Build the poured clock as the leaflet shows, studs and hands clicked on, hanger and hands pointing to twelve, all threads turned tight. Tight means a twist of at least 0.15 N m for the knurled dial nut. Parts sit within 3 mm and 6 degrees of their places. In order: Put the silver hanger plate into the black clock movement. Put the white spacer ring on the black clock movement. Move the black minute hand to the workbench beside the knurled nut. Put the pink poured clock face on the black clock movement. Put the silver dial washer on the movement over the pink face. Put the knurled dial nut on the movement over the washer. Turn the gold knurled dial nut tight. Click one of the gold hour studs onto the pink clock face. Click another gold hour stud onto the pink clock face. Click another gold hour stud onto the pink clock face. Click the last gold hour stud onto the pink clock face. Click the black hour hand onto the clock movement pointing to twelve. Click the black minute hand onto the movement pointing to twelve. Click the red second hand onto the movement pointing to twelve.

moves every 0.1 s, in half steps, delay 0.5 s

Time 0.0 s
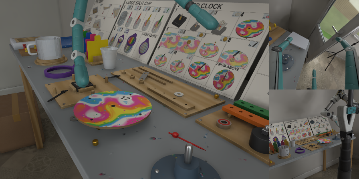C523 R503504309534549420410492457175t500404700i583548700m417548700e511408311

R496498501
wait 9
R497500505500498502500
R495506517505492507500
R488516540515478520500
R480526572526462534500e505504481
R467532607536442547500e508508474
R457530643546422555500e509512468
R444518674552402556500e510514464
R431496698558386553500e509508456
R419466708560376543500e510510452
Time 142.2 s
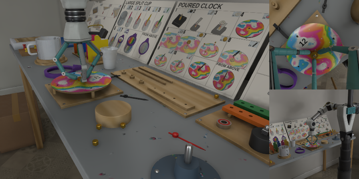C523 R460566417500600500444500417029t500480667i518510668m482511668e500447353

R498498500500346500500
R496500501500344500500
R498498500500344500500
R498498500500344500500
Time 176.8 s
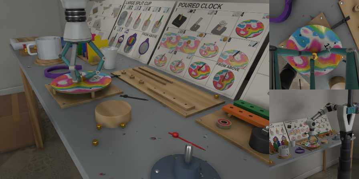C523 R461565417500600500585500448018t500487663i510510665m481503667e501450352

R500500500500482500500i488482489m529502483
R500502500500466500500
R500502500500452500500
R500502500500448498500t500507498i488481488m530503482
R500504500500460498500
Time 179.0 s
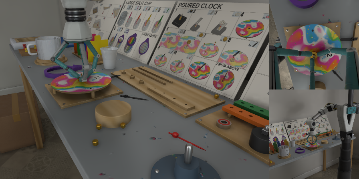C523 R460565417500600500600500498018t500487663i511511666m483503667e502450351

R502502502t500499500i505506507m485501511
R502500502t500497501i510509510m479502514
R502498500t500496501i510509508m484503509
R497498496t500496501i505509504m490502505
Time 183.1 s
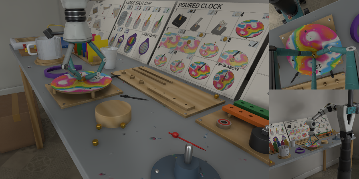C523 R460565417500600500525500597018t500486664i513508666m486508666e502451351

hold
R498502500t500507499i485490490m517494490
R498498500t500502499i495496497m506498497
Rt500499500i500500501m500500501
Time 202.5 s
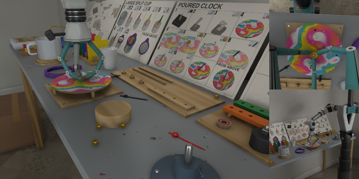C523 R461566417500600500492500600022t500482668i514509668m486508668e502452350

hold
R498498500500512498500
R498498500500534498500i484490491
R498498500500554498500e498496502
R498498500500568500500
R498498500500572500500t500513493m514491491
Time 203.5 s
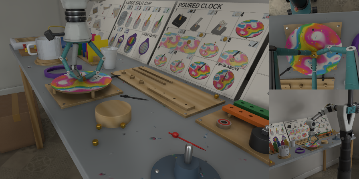C523 R461566417500600500505500600019t500484667i514508667m487508667e502452350

R496498501498576500500i481490489
R496498501500576500500
R496498501500576500500t500515491i480490488m516488488
R496498503500568500500t500516491
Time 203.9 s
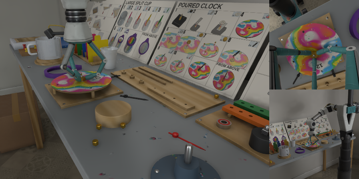C523 R461566417500600500547500588019t500484667i514507667m487508667e502452350

R496498503500554500500i479491488m516487488
R496498503498540500500e498498502
R496498503498530500500
R498498500500494500500
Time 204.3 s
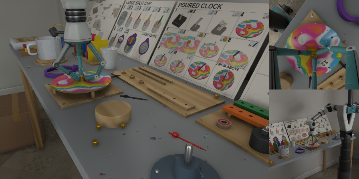C523 R461566417500600500578500563019t500484667i514507667m488509667e502452350

hold
Rt500515492m515485488
hold
hold
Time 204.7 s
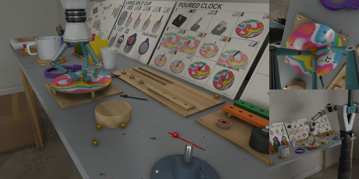C523 R461566417500600500592500539019t500484666i514507667m488510667e502452351

R496498501500514500500
R496498503500528500500
R496498503500542500500
R496498503498546500500i479492488
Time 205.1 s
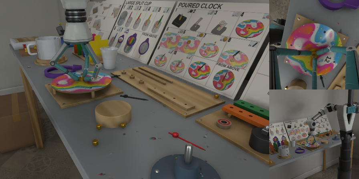C523 R461566417500600501591500542019t500484667i514507667m488509667e502451350

R496498503498550500500
R496498503498548500500
R496498503500536500500i478493488m515484487
R496498503500522500500
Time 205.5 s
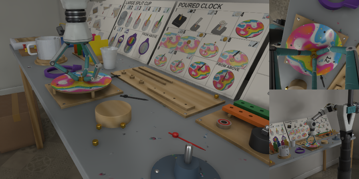C523 R461566417500600501593500536019t500484667i514507667m488509667e502451350

hold
hold
Ri478494488m514483487
hold
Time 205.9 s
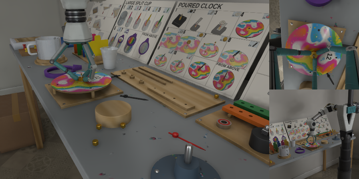C523 R461566417500600500599500512019t500484667i514506667m488510667e502452350

R498498500500500500500
hold
Ri477495488m514482487
hold
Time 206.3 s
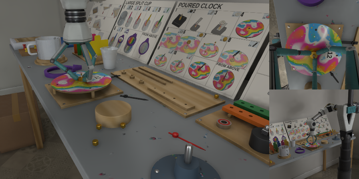C523 R461566417500600500600500506019t500484667i514506667m488510666e502452350

R498498500500500500500
hold
hold
Rt500515493m513481487
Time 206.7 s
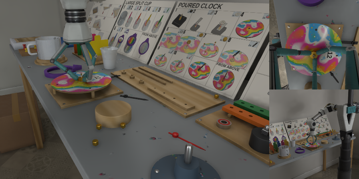C523 R461566417500600501600500506019t500484667i514506667m488510666e502452350

Rt500514493i479493488m514484487
Rt500507497i489498495m507492495
Rt500500499i499500500m501500500
Rt500499499i501500500m500501500
Rt500499500i501501500m499501500
Rt500498500i501501500m498501500
Rt500497500i502502500m497501500
Rt500495500i504503500m494502500
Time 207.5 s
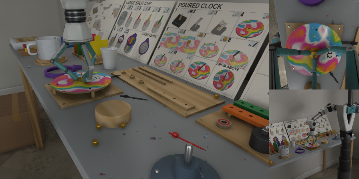C523 R461566417500600501600500507019t500483667i514507667m488509667e502451350

Rt500497500m495501500
Ri502502500
hold
R496498501
R496494503498502500500t500500501
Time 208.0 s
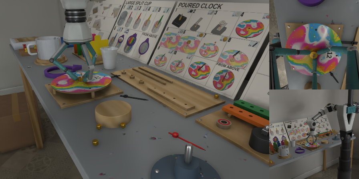C523 R461566417500600501600500507027t500479667i517509667m485511667e502451350

R495494505
hold
R496496503
hold
hold
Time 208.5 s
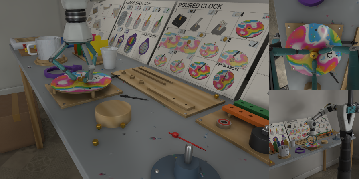C523 R461566417500600501600500507033t500477667i520511668m481512667e502452350

hold
Rt500501500i499500500
R498502498t500507500i495497500m505497501
R500504498t500512500i490494500m509494501
Rt500501499i499499499m500499499
Rt500504496i496497497m505496496
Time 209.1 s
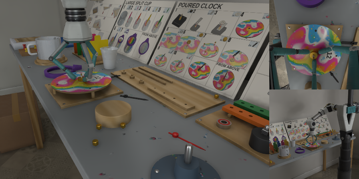C523 R461565417500600500600500506033t500477668i520511668m481512667e502451350

Rt500511492i488494492m512492491
R498500500t500517489i482490488m519489488
Rt500516490m517490490
R498498500500496500500t500515491
R498498502500472500500t500514493
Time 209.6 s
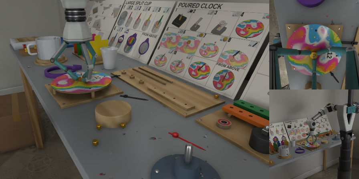C523 R461565417500600500600500506023t500482668i515508667m484510667e502452350

R498500502500442500500t500511496i482489488m517489489
R498500502500416500500
R498500500500404498500i484488487m520491488
R498502498500398498500
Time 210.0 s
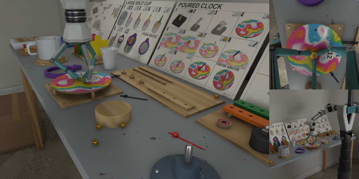C523 R461566417500600500600500506018t500486663i513508666m486509666e502452350

R498502498500398498500i486486487m523494487
R498502498500396500500t500510497
R498502498500396500500
R498502498500396500500i484486486m522494487
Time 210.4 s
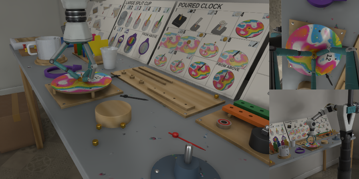C523 R461566417500600500594500534018t500486663i510510666m483506667e502452350

R498502500500402500500e500498500
R498502500500426500500
Rt500509498i482487485
hold
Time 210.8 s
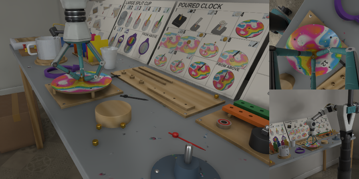C523 R460566417500600500564500577018t500486663i511509667m484507667e502452350

hold
hold
Rt500509499i481487484
R496502501502500500500t500506499i485490488m515494490
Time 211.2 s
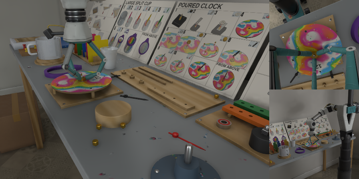C523 R461566417500600500525500597018t500486663i513508667m486509667e502452350

Rt500502499i494496496m505498497
R496502501t500500499i500500501m499500500
R496500501t500499500i501501500
R496498501t500498500i502501500m498501500
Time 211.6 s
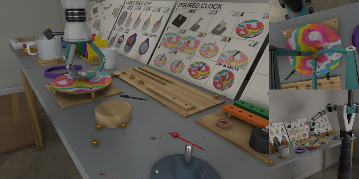C523 R461565417500600499517501599018t500486663i514508667m487509667e502452350

R496496501t500497501i502501500m498501500
R496490501t500492501i506504500m494503500
R498476500t500485504i510506500m490505500
R500460500
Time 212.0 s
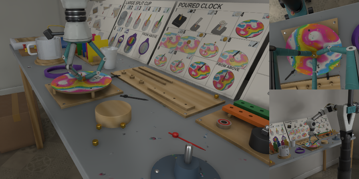C523 R461566417500600500517500599020t500485663i515508667m486510667e502452350

R500442500t500495502
R500432502m499500501
R498432502
R498444500
R498462500t500500501
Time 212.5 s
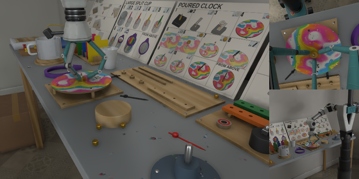C523 R461564417500600500517500599042t500472666i523513667m477514667e502450350

hold
hold
hold
hold
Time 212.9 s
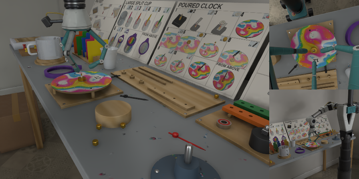C523 R461554417500600500517500599046t500470667i526515667m475515668e504444348

Ri500500501m499500500
Rt500488509i510506509m490506509
Rt500457521i535521521m464521521
Rt500427517i555532518m444532518
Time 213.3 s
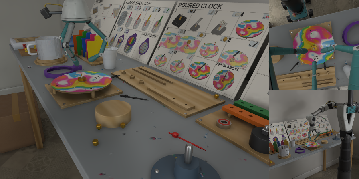C523 R461551417500600500517500599046t500470668i526515667m475515668e504443348

Rt500429503i560535504m440535504
Rt500459495m462522495
Rt500482494i523513493m477513493
hold
hold
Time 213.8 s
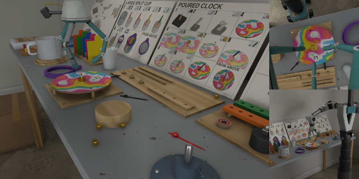C523 R461551417500600500517500599084t500450681i541524680m459524681e504443348

R498508500t500504501i496498502m503498501
R496518501t500510505i490494506m509495505
R496526501t500512507i489494508m511494507
R496530501t500504503i496498503m509495507
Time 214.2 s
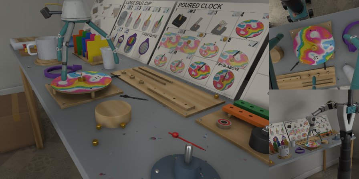C523 R461551417500600500517500599175t500377684i605561683m394561683e504443348

R498530500t500504503i496498504m504497504
R498530500t500503501i497498502m502499501
R498528500t500510504i489493505m509495503
R496526501t500501500i498498501m502499501
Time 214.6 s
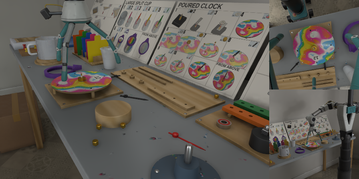C523 R461552417500600500517500599175t500382686i602559685m396560684e504444348

R496524499t500503502i494497503m506496504
R496522499t500508503i489494505m512493505
R498518500t500512504i485492506m515491506
R498516500t500493497i509505496m491506496
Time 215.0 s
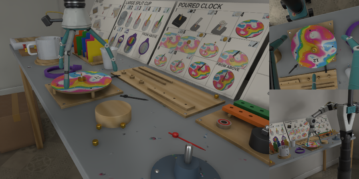C523 R461557417500600500517500599175t500392691i594555691m406554691e503448349

Rt500490497i512507495m488507495
Rt500490497i513507494m489507495
Rt500498499i503502498m497501498
Ri499499501m501499501
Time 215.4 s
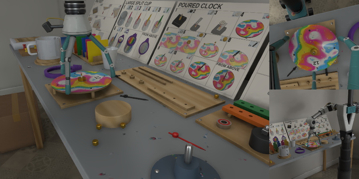C523 R461561417500600500517500599175t500399694i585549696m415549695e503450349

Rt500502501i497499501m502499501
hold
Rt500502502i496498503m504498503
Rt500506503m505497503
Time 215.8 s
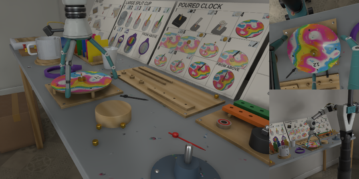C523 R461563417500600500517500599175t500388691i597556690m403556690e502451350

Rt500506504i496497504m505497504
Rt500505503i495497503m504498503
Rt500499500i498499501m501500500
Rt500504500i494496502m505497501
Rt500509502i489493504m510494503
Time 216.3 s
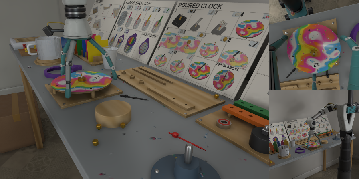C523 R461563417500600500517500599175t500393693i592554693m408553694e502451350

Rt500516506i480489507m519489507
Rt500518506i478487507m521487507
hold
hold
Rt500513505i484490506m516491506
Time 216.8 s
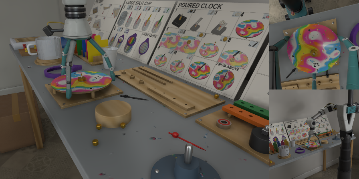C523 R461563417500600500517500599175t500398695i586550697m414550696e502451350

Rt500511504i487492505m513492505
Rt500513505i484490506m516490506
R498500500500496500500t500517505i479488506m520488506
R498500500500494500500i479488507m520488507
R496500501500492500500
R496500501502492500500
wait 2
R498500500500498500500
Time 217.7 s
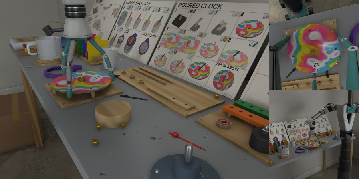C523 R461563417500600500516500599175t500399696i585550697m415550697e502451350

hold
hold
hold
Rt500512504i485490505m516491505
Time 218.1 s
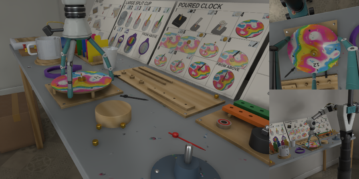C523 R461563417500600500512500599175t500399696i585550698m414550697e502451350

Rt500504501i495497502m505497502
Rt500499500i501500500m499500500
Rt500499499i501501499m499501499
Rt500499499i501501499m499501499
Rt500498498i501501498m498501498
Rt500494496i506503495m494503496
Rt500491495i509504494m492504494
Rt500494497i508504495m493504495
Ri505502497
Rt500499500m498501499
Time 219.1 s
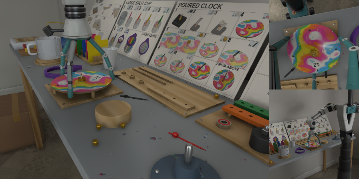C523 R461563417500600500512500599175t500396694i587552696m412551695e502451350

Rt500499499
hold
R498494500
R498488500
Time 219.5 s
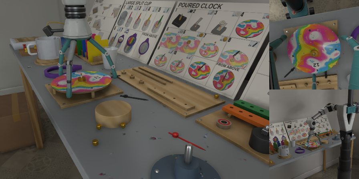C523 R461563417500600500512500599175t500388690i597556689m403556689e502451350

R498472500
R496454501
R498436500
R498430500
R498444500
hold
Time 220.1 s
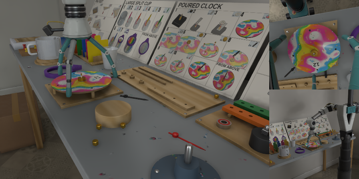C523 R461562417500600500512500599175t500387689i597556689m403556689e503450349

hold
hold
hold
hold
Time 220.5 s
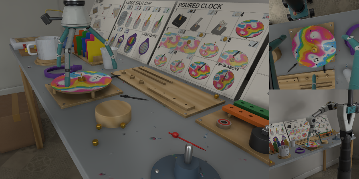C523 R461552417500600501512499599175t500387689i597556689m403556689e504445348

Rt500501501i500500501
Rt500505503i496498503m504498503
Rt500510507i491495507m509495507
Rt500513509i488493509m512493509
Rt500511507i490494507m510494507
hold
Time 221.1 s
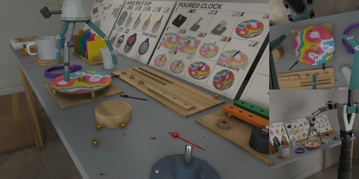C523 R461551417500600500512500599175t500387689i597556689m403556689e504444348

Rt500502501
hold
hold
R496492501t500506500i495497500m505497500
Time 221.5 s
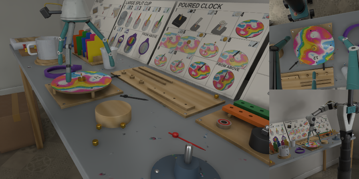C523 R461551417500600500512500599175t500402699i586549698m414549698e504444348

R496486501t500511500i490494500m510494500
R498476500t500511500i490494500m510494500
R498472500t500511500i490494500m510494500
R498466500t500511500i490494500m510494500
R496466501t500511500i490494500m510494500
R498474500t500511500i490494500m510494500
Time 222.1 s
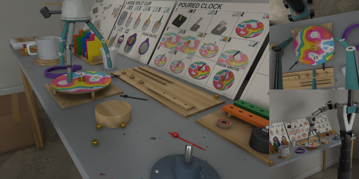C523 R460550417500600500512500599166t500411700i577545700m423544700e504443348

R498486500t500511500i490494500m510494500
R498508500t500511500i490494500m510494500
R498526500t500511500i490494500m510494500
R496540501t500511500i489494500m510494500
